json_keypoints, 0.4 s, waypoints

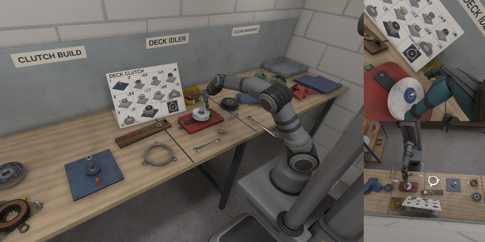R 606 54 118, -2 0 -100, 100 0 -2, 81, tips 13 -11 103, 20 90 104, 5 91 105. Base. Camera -122 710 735, 65 -46 -61, -55 -83 5
{"arm": {"points": [608.0, 54.4, 237.9, 555.7, 54.3, 118.8, 656.2, 54.1, 117.1], "thumb": [12.6, -10.9, 103.0], "index": [19.6, 89.7, 104.1], "middle": [5.2, 90.5, 104.8]}, "base": [0.0, 0.0, 0.000]}

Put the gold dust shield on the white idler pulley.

{"arm": {"points": [586.6, 46.4, 238.4, 540.1, 46.2, 119.2, 629.0, 46.0, 117.7], "thumb": [12.5, -1.3, 104.2], "index": [19.8, 78.1, 105.2], "middle": [5.4, 77.9, 105.1]}, "base": [0.1, 0.9, 0.000]}
